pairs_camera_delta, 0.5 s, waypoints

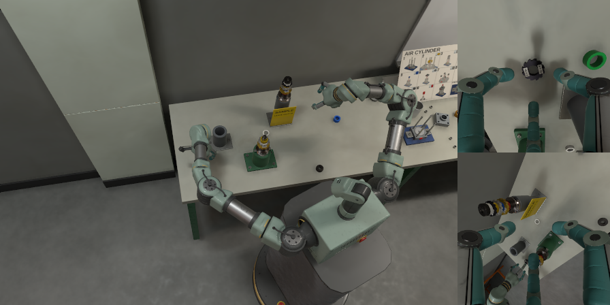R 396 -224 1803, -25 3 97, 15 99 1, 59, tips 0 -38 146, 33 19 146, -32 19 146. L -126 30 2017, -2 47 89, -61 -71 36, 64, tips 0 40 147, 34 -20 147, -34 -20 147. Base. Camera 2692, 2 -47 -88

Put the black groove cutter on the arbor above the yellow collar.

R: position x=+0 y=+0 z=+0 grip=+1 thumb thumb_x=+0 thumb_y=+0 thumb_z=+0 index index_x=+0 index_y=+0 index_z=+0 middle middle_x=+1 middle_y=+0 middle_z=+0 | L: position x=+1 y=+27 z=+51 rotation rx=+0.2 ry=+0.0 rz=+0.5 grip=+1 thumb thumb_x=+0 thumb_y=-1 thumb_z=+0 index index_x=+0 index_y=-1 index_z=+0 middle middle_x=+0 middle_y=+0 middle_z=+0 | base forward=+0 left=+0 turn_left=+0.0
